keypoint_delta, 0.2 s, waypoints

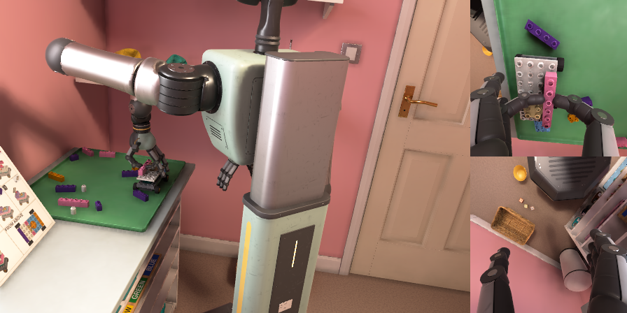R 76 708 1414, 0 100 0, -85 0 -52, 126, tips 0 -75 145, 23 74 147, 0 74 147, -23 74 147. L -271 642 1321, 5 100 1, -99 5 15, 10, tips 0 15 128, 23 -78 145, 0 -13 130, -23 -77 145. Base. Camera 716, 3 39 92, 100 -9 0

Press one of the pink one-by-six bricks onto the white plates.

R500500500 L500505499511499499491500502t500485491i500500500m500523485r500499500 B500500500
